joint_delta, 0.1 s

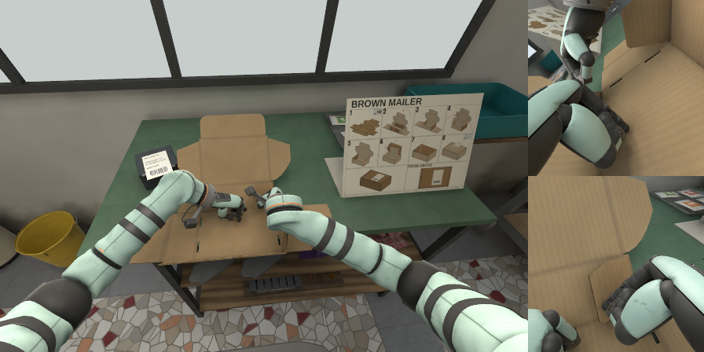R joints 37 24 -46 104 29 -92 145, 521 -44 882, 35 55 -76, 75 -65 -13, 0, tips 18 37 68, 15 38 104, 5 36 63. L joints 42 23 -34 80 95 -77 -20, 486 22 853, -7 -18 -98, -23 96 -16, 0, tips 18 -37 67, 14 -41 105, 5 -37 63. Torso joints 283. Base. Head -6 41. Camera 119 -8 1412, 69 -8 -72, -11 -99 1

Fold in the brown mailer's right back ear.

R502486498487487486510500t500500499i499504501m501499500 L498496498493494503494500t501499501i499494502m500500500 B500500500
